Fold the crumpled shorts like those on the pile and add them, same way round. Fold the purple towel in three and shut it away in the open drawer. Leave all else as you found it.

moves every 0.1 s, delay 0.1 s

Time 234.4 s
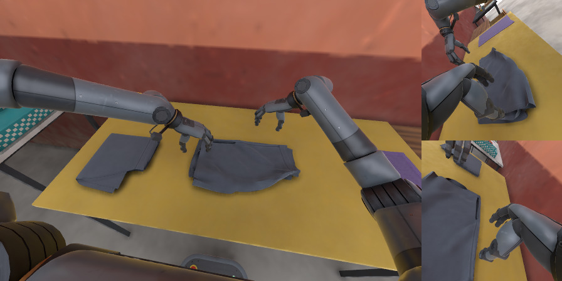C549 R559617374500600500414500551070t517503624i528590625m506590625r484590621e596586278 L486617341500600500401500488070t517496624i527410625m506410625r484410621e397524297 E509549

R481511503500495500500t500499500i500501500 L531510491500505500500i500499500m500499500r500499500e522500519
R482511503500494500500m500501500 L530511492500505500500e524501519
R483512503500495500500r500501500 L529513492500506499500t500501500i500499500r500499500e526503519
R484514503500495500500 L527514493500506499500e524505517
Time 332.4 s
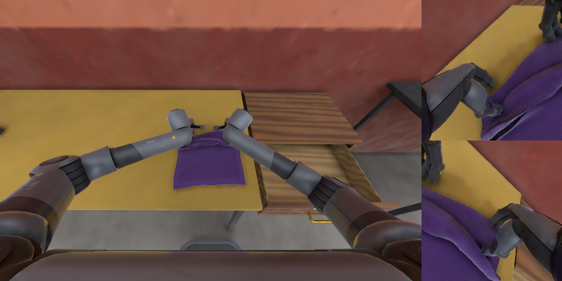C553 R522654375500600496499504600051t517515623i527582624m506582624r485579621e578606281 L473655375500600494501494400049t517488624i526422625m506422624r485422621e408591290 E500553

R501503497500500500500r500503500 L499503497501500500500
R501503497t500495500i501507500m500504500r500503500 L499503497t499507500i500496500m500496500r500496500
R501503498t500497500
R501503498500501500500t500495500i501507499m500503500r500503500 L500503498501500500500t499508499i500496500m500496500r500496500
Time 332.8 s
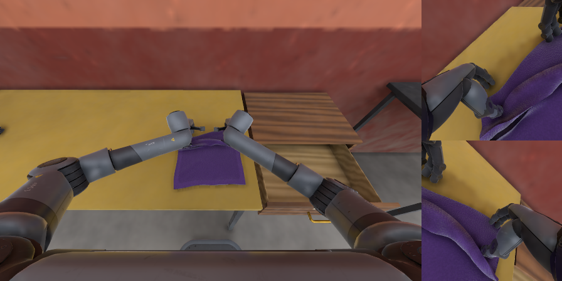C553 R522654374499600497499503600058t517511623i527586625m506587624r484583621e578606280 L473655374500600495501495400056t517491624i527418625m506418624r484418621e407592289 E500553

R501503498t500497500 L499503497
R501503498t500495500i501506499m500504500r500504500 L499503496t499508499i500496500m500496500r500496500
R501503497500500499500t500495500i500504500 L499503497t499507500
R501503497t500493500i500504500m500505500r500504500 L499503497501500500500t498509500i500496500m500496500r500496500
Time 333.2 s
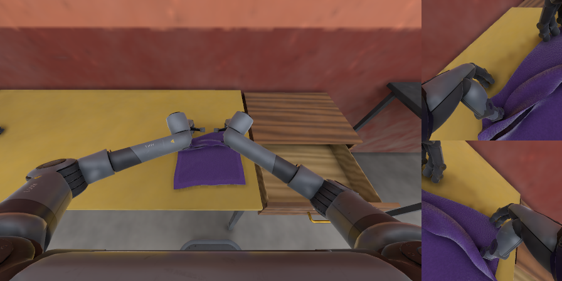C553 R522654373499600498500502600066t517507623i528592624m506589624r484587621e579607279 L473655373500600496501496400065t518495623i527414625m506414624r484414621e407592289 E500553

R501503497t500494500 L499502497r500497500
R501503497t500493500i500503501m500505501r500504500 L499503497t498508499i500496500m500496500r500496500
R501503497500501500500t500494500 L499503497501501501500r500497500
R502503498t500493499i500504500m500505500r500504500 L499503497t497508499i500496500m500496500r500496500
